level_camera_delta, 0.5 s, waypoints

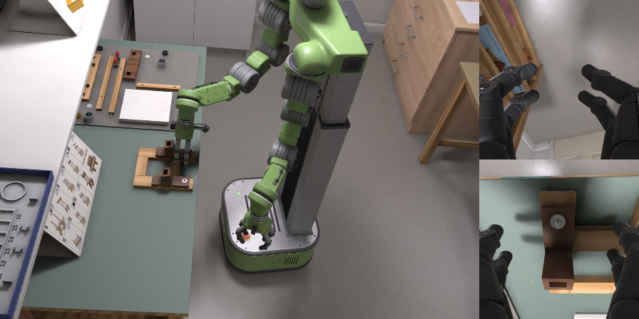R -71 1515 1348, -6 100 2, 0 2 -100, 126, tips 19 -73 147, 18 70 147, -18 70 147, -18 -71 147. L 202 1540 968, 1 100 0, 94 -1 -33, 50, tips 18 33 146, 18 -33 147, -18 -33 147, -18 33 147. Base. Camera 1579, 7 76 65, 100 -10 0

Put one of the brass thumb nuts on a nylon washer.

R500480514500486500486t500511500i500492499m500493499r500508500 L500500500500500500501t500501500i500499500m500499500r500500500 B500500500
